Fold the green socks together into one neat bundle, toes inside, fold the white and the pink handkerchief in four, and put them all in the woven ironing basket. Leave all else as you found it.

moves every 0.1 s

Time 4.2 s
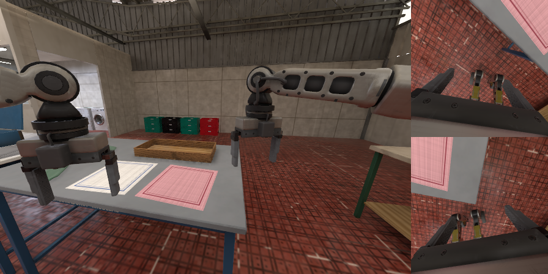C515 R536544340500600500598500522110e589502292 L437549310500600500598500522110e392506255 E487515

hold
R500497500 L500497500
R500491500e500491500 L500491500e500491500
R500482500e500482500 L500482500e500482500
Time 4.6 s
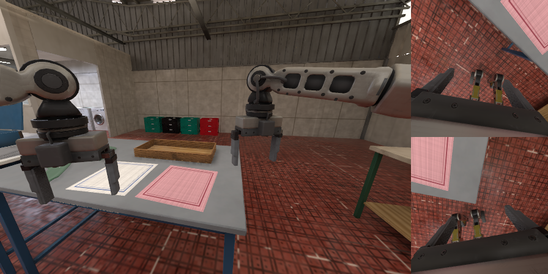C515 R536543340500600500598500522110e589503292 L437548310500600500598500522110e392507255 E487515

R500476500e500478500 L500476500e500478500
R500475500e499478500 L500475500e501478500
R500477500e499479500 L500477500e501479500
R500480500e500480500 L500480500e500480500
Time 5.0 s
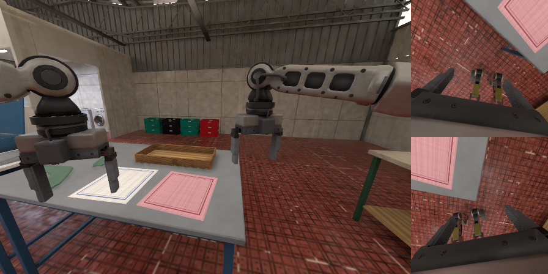C515 R536542340500600500598500522110e588502292 L437547310500600500598500522110e393507255 E487515

R500483500e501480500 L500483500e499481500
R500488500e502483500 L500488500e498483500
hold
hold
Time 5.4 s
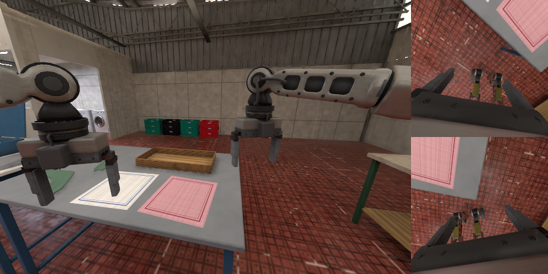C515 R536544340500600500598500522110e589502292 L437549310500600500598500522110e392506255 E487515

hold
hold
hold
E501504
E507524
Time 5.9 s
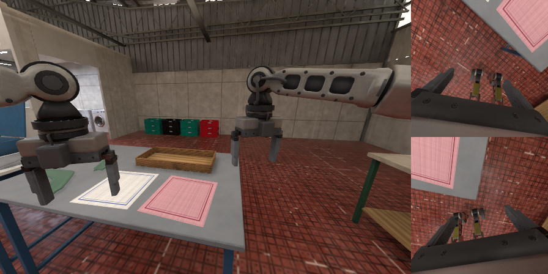C515 R536544340500600500598500522110e589502292 L437549310500600500598500522110e392506255 E487515

E517555
E528588
E535611
E537618
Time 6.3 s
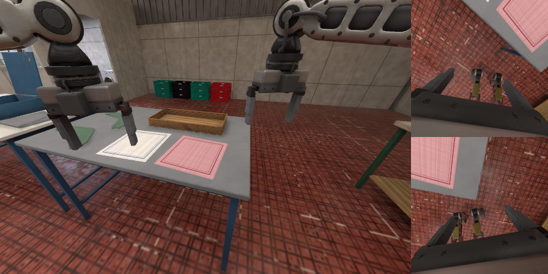C533 R547536337500600500599500512110e595494284 L446541317500600500599500512110e396499266 E493533

E533605
E524575
hold
hold
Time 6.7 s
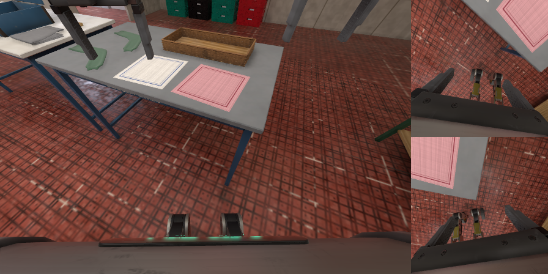C555 R559529335500600500600500500110e601486277 L457533327500600500600500500110e401491283 E500555

hold
hold
hold
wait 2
B501500502
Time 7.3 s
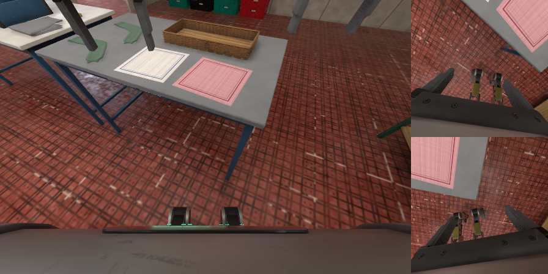C556 R560528335500600500600500499110e601486277 L457533328500600500600500499110e401490284 E500556

B504500507
B509500514
B514500522
B518501529
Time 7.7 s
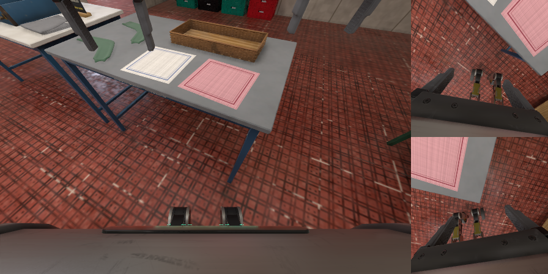C556 R560528335500600500600500499110e602486275 L457533328500600500600500499110e402490284 E500556

R499500501 L499500500 B522501536
B526501543
B530501549
B533502555
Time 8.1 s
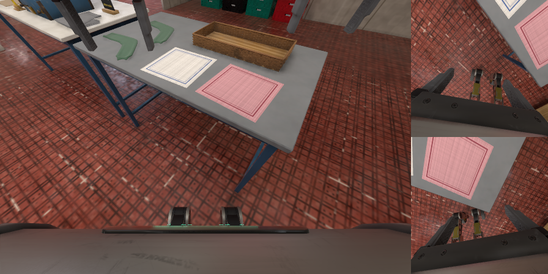C556 R560528335500600500600500499110e602486273 L457533328500600500600500499110e402490284 E500556

B536502560
R499500500 L499501500 B540502565
B543502570
B544503574
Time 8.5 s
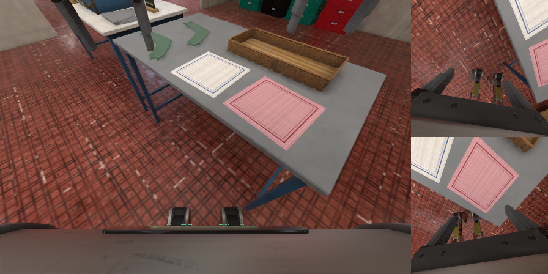C556 R560528335500600500600500499110e602486271 L457533328500600500600500500110e403491284 E500556

R499500500 L499500500 B546504576
B548504579
B549504581
B550504582
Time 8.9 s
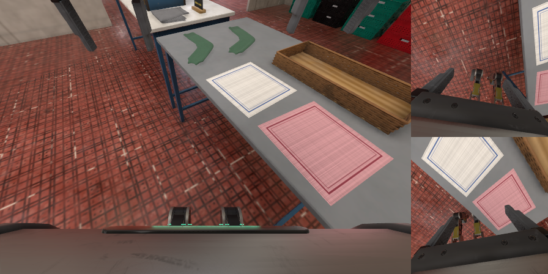C556 R560528335500600500600500499110e602486271 L457533328500600500600500499110e403491284 E500556

B550504582
B550503582
B549503582
B548504580
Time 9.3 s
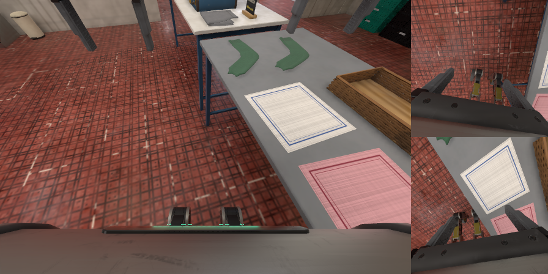C556 R560528335500600500600500499110e602486271 L457533328500600500600500499110e403491284 E500556

R499500500 B547504577
B545503574
B543503571
B540503567
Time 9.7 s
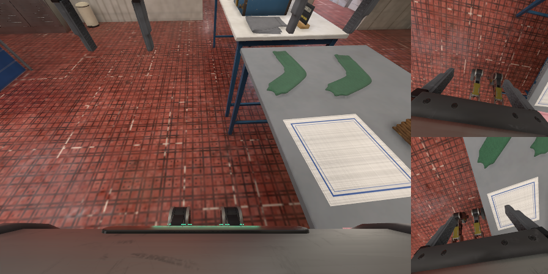C556 R559528335500600500600500499110e602486272 L457533328500600500600500499110e403491284 E500556

B538502562
B535501557
B531501551
R501500499 B527501545
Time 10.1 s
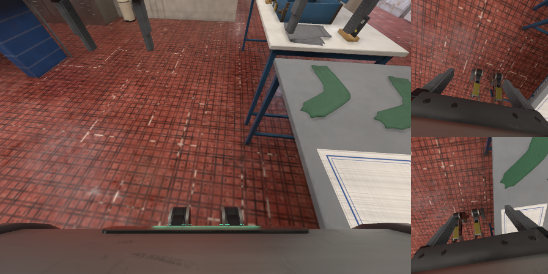C556 R560528335500600500600500499110e602486274 L457533328500600500600500499110e402491283 E500556

B523501539
L501500500 B519501532
B515501524
B510500517
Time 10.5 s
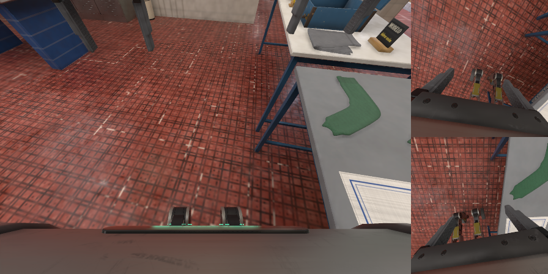C556 R560528335500600500600500499110e601486276 L457533328500600500600500499110e402491284 E500556

R501499499 L501499500 B506500510
hold
hold
hold
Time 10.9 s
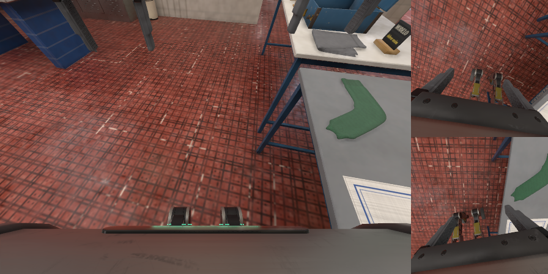C556 R560528335500600500600500499110e601486277 L457533328500600500600500499110e401490284 E500556

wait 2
B501500499
B507500495
B515500488
B525500480
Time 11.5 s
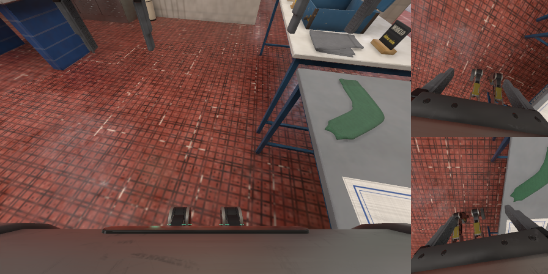C556 R560528335500600500600500499110e601486277 L457533328500600500600500499110e402490284 E500556

R501501501 B534499472
L501501501 B541498466
B548498461
B554498456
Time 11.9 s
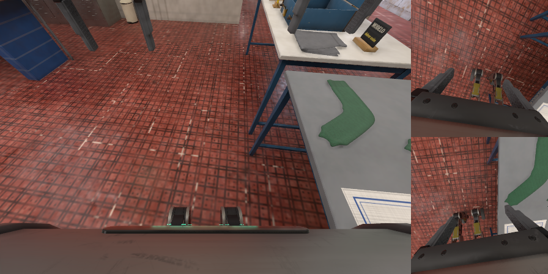C556 R560528335500600500600500499110e601486277 L458533328500600500600500499110e402490284 E500556

L500500501 B559498451
B563497448
R501500500 B566496445
B568496444
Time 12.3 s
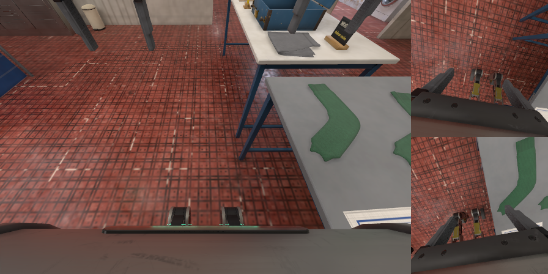C556 R560528335500600500600500499110e602486277 L458533328500600500600500499110e402490284 E500556

B569497443
B568497444
B566497446
B563497448
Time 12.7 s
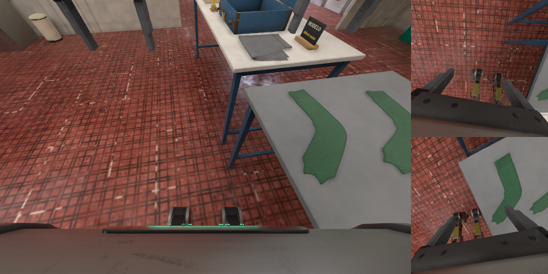C556 R560528335500600500600500499110e602486276 L458533328500600500600500499110e402490284 E500556

B559497451
B553497456
B547498461
B540499467
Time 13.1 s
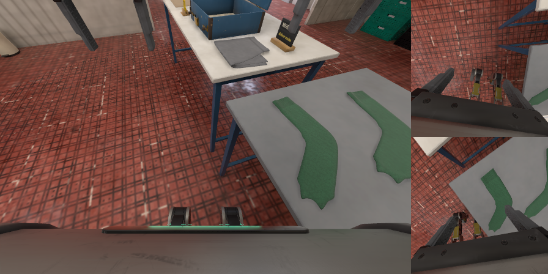C556 R560528335500600500600500499110e601486276 L458533328500600500600500499110e402490284 E500556

B533499473
B524499480
B515500487
R499499499 L499499498
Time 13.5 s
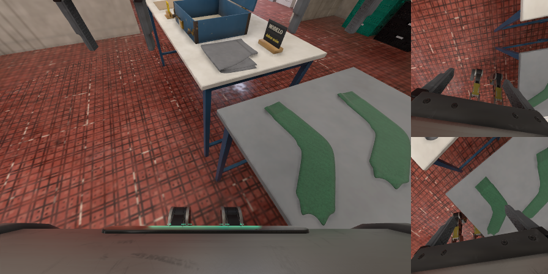C556 R560528335500600500600500499110e601486276 L458533328500600500600500499110e402490284 E500556

B502500496
B502500489
B503500480
L501501501 B505500471
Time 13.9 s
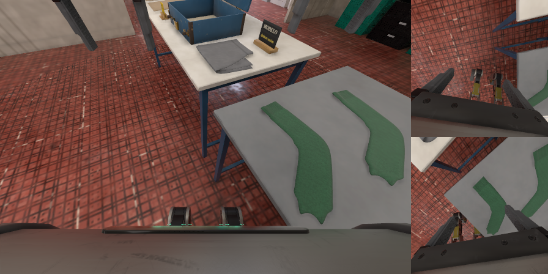C556 R560528335500600500600500499110e601486277 L457533328500600500600500499110e401490284 E500556

B507500463
R501501500 L501500501 B508500455
B509500448
B510499442
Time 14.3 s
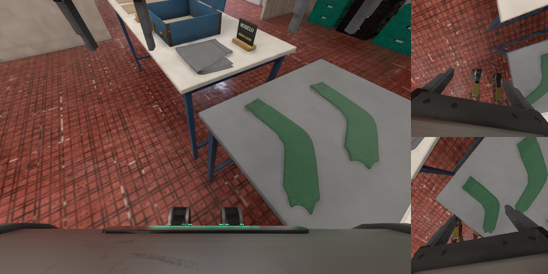C556 R560528335500600500600500499110e602486277 L458533328500600500600500499110e402490284 E500556

B511499436
R501500500 B511499431
L501500500 B512499427
B513499423
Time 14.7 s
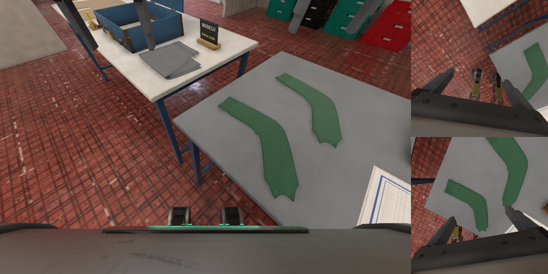C556 R560528334500600500600500499110e602486276 L458533328500600500600500499110e402490284 E500556

B513499421
B513499420
B513499419
B513499419
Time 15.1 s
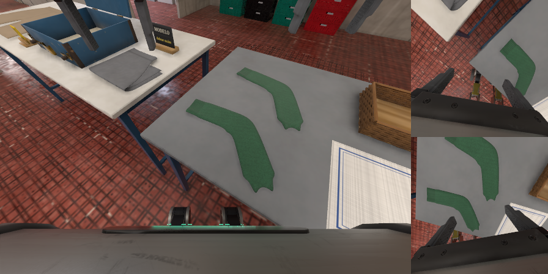C556 R560528334500600500600500499110e602486276 L458533328500600500600500499110e402490284 E500556

B513499421
L500500500 B513499423
B512500427
B512500431
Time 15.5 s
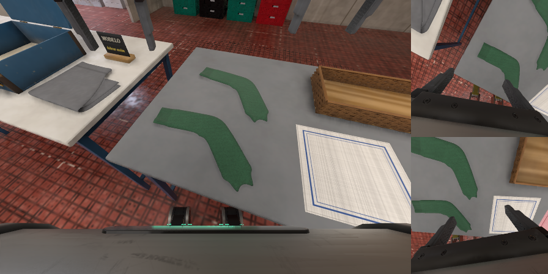C556 R560528334500600500600500499110e602486276 L458533328500600500600500499110e402490284 E500556

B511499436
B510499441
R500500500 B508499448
L499500499 B507500455
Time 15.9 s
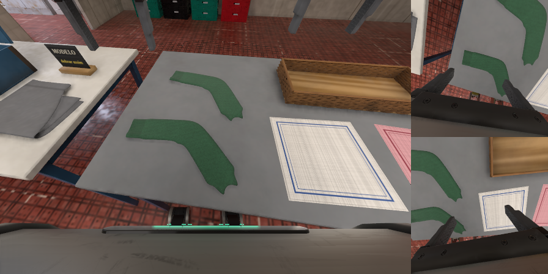C556 R560528334500600500600500499110e601486276 L458533328500600500600500499110e402490284 E500556

B506500463
R499500500 L499500500 B505500471
B504500479
R499500500 B502500487
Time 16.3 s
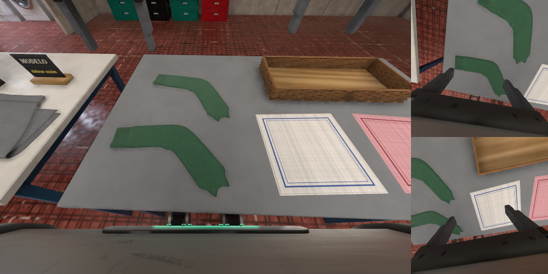C556 R560528335500600500600500499110e601486277 L458533328500600500600500499110e402490284 E500556

L499500500
hold
hold
L500500500
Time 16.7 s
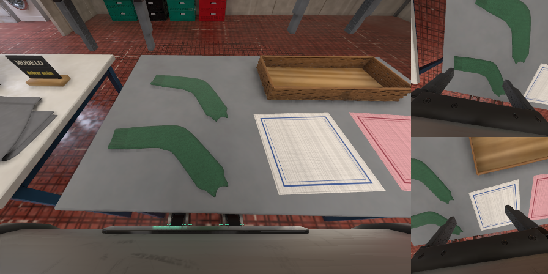C556 R560528335500600500600500499110e601486277 L457533328500600500600500499110e402491284 E500556

hold
hold
R491513500500507500460 L497512513502501500460
R481527501500515500460 L495524527504502499460
R473538502500520500460 L492534538504503499460
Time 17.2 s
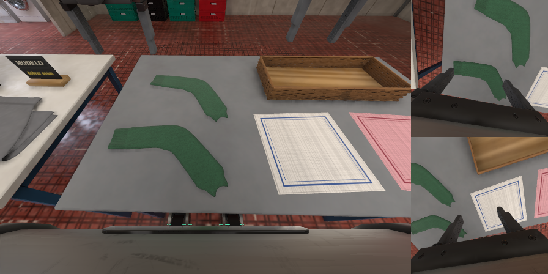C556 R556534335500600500599500489070e600487278 L456538334501600503600499498110e401493286 E500556

R469543501500523500466e488503514 L491538543505503499500
R468546501500525501500e484503516 L492541545506503499500
R467547501501525501500e481504518 L491541546507504499460
R467547501501525501500 L491541546507504500466
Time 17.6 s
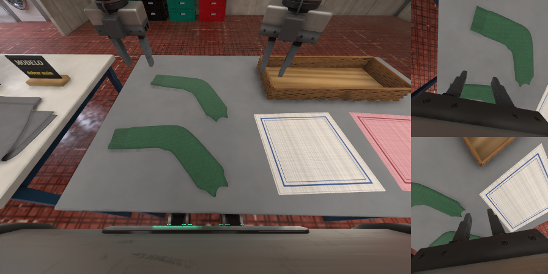C556 R542554335500600501589500454036e594488286 L453555353503599510600498493049e404502292 E500556

R467546501500526501500 L491540546507504500500e512520515
R466545502500527501500 L492540546507504499500e514522515
R465543502501528500500 L491540547508504499500e516525515
R464539501501525500500 L491538546507504499500e521527516
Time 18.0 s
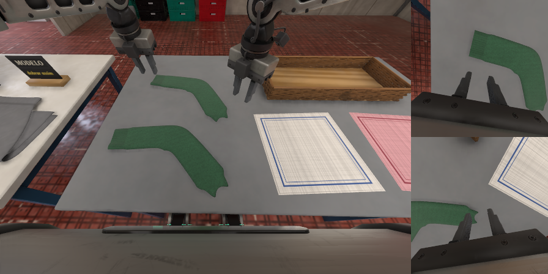C556 R527574336500600501563501423036e581492295 L449573373504598520599498487036e411513300 E500556

R464535501500521501500 L492534543506503499500
R470528502500517501500 L494528536505502499500
R477520501500513501500e482516511 L495521528504502500500
R487510500501507500500e493511506 L498511515
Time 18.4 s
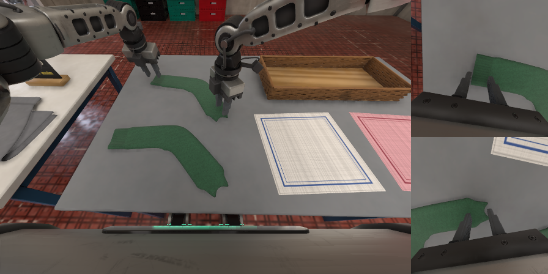C556 R514586337499600501541501409036e568499302 L446586388506596526598498483036e422524306 E500556

L500503505
L500499501
hold
R500501500
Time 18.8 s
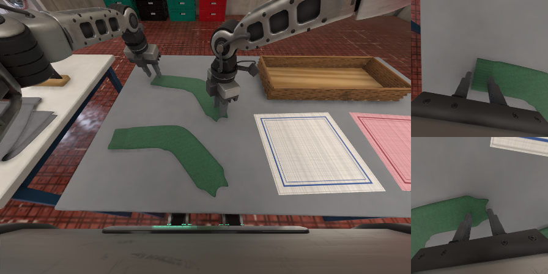C556 R513587337500600502539502408036e568500302 L445587390506596526598499482036e423525306 E500556

R499506501 L501506501501500499500
R498511501500501501500 L500512502
R498513501 L500514502
R499511500 L501511501500501500500
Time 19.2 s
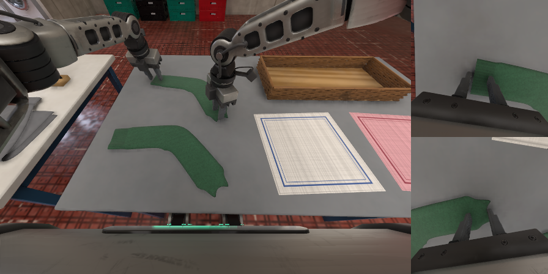C556 R512592337499600502538502408036e567502303 L446591390507596527598498482036e424527306 E500556

R500506500 L500507500
R500503500
hold
hold
R499503502499500500492 L502504499500500501492
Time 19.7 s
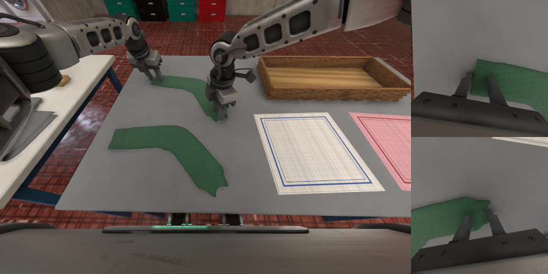C556 R512592337499600502538502407036e567503304 L446592391507596528598498482036e424528307 E500556

R498503504 L505504499
R498503505500500500492 L505504499499500500492
R498503505 L505504499
R499503504500500500492 L505504499499500500492
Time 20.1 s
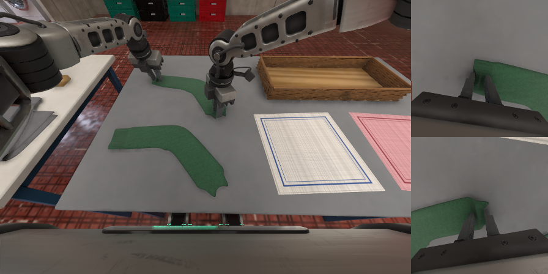C556 R511592339498600502538502407015e566504304 L448592390507596528598498482014e424528307 E500556

R499503504 L506504499
R499503504499499499494 L505504499500500500494
R498503505 L506504499
R499503503500500500497 L504504499499500500497
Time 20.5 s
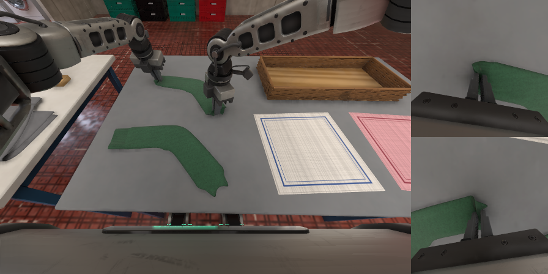C556 R510592341499600501538502408003e565505305 L449592390507596528598498482003e425528307 E500556

R499503503 L504504499
hold
hold
R500503501500500500497 L502504499500500500497
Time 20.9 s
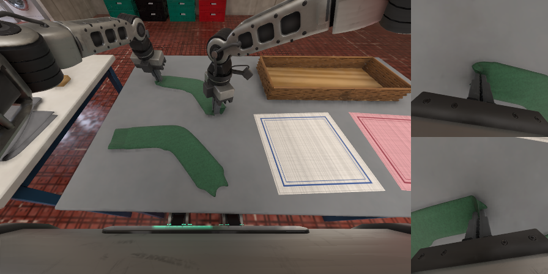C556 R510592341499600502538502408003e565505305 L449592390507596528598498482002e425528307 E500556

hold
hold
R500489497500499500500 L500488495498499500500
R499475492500497500500 L498471489496498500500
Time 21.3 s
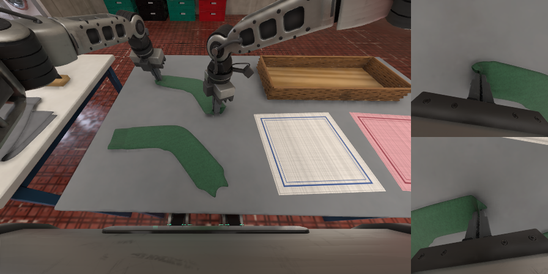C556 R510589340499600502539502408003e565503304 L449588388506596526599498483002e424526306 E500556

R499463487500497500500 L496457483496497500500e485470494
R499459484499496500500 L496454477496496500500
R500462478499496499500 L495460469495496501500
R500467472499496499500 L493469461494496501500
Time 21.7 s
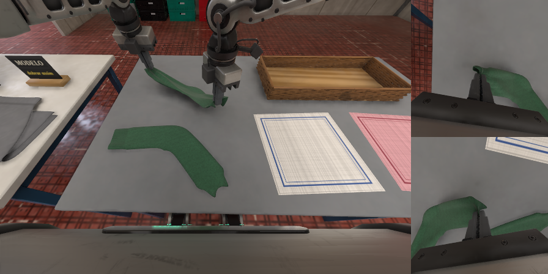C556 R510572331499600501544501410003e569494299 L447570377504598521599498489002e415514302 E500556

R501474465499496500500e511477484 L492480454494496500500
R503482460499495500500 L493488449495496500500e467485476
R503489457500495500500 L493495447495496501500e469488475
R503495456500496500500 L493497447495496501500e471493475
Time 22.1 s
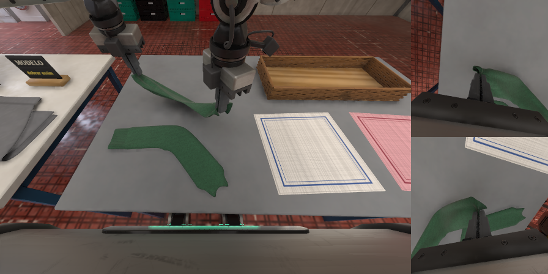C556 R511565314499600501550502413003e574484293 L444565355503599514600498495002e400507291 E500556

R502500456499496499500 L492499447494496500500e473497475
R500505457499496499500 L492501447494496500500e475499474
R497512459499496500500 L491507448495496501500e476503474
R494519461499496500500 L490514451495496501500e477508475
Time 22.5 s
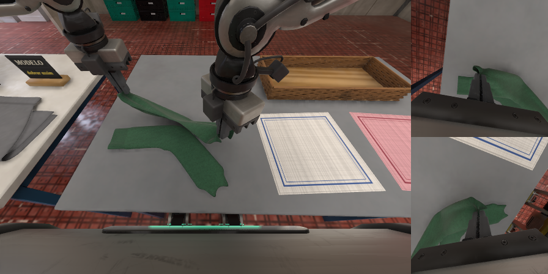C556 R510568295500600501555501416003e574480289 L440566332501600507600499501002e389506280 E500556

R490526466499496500500 L488524456495496500500e480512477
R489531470500496500500 L486532461495496500500
R489534474500496500500 L486537466495496500500
R490534478 L488539470496497500500
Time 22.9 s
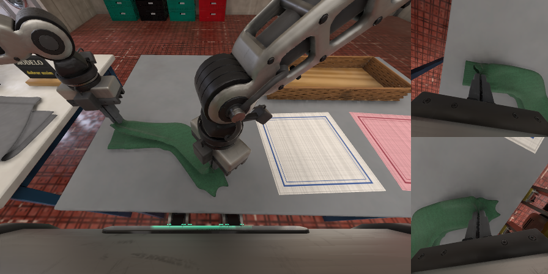C556 R505582282500600500559500420003e562481292 L435580316501600501600499506002e380513270 E500556

R493530485499499500500 L491536479
R496524490 L494530487499499500500
R498514495 L497517494
hold
